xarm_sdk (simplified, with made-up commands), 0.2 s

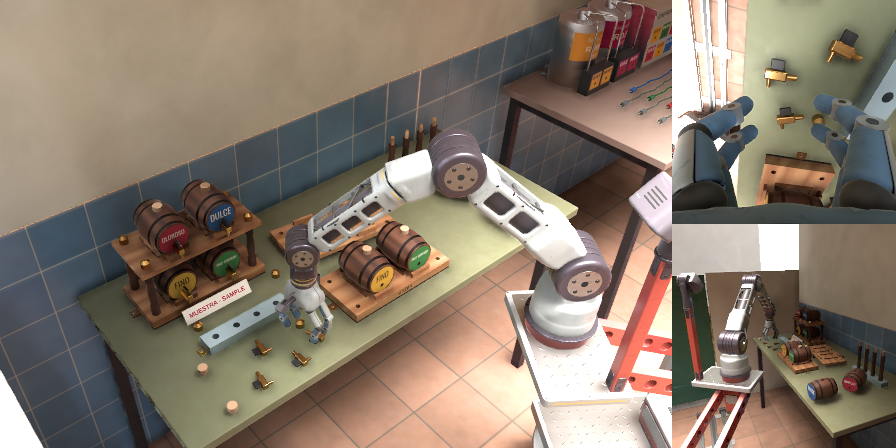R 922 -9 95, 0 -1 -100, 76 -65 0, 64, tips 18 -40 147, 18 40 146, -18 40 146, -18 -40 146. Base. Camera 925 1134 1329, -5 -78 -63, -100 6 0
arm.set_servo_cartesian([921.5, -8.7, 95.0, 179.7, 0.5, 49.6])
arm.set_gripper_position(430)
arm.move_thumb(18.2, -40.1, 146.6)
arm.move_index(18.4, 39.7, 146.4)
arm.move_middle(-18.4, 39.5, 146.3)
arm.move_ring(-18.4, -39.6, 146.4)
base.move(0.0, 0.0, 0.0)

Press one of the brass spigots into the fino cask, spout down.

arm.set_servo_cartesian([940.3, 12.0, 61.3, 179.8, 0.1, 42.5])
arm.move_thumb(18.2, -40.3, 146.6)
arm.move_index(18.4, 40.1, 146.5)
arm.move_middle(-18.4, 39.7, 146.3)
arm.move_ring(-18.4, -39.7, 146.4)
base.move(0.1, 0.0, 0.0)
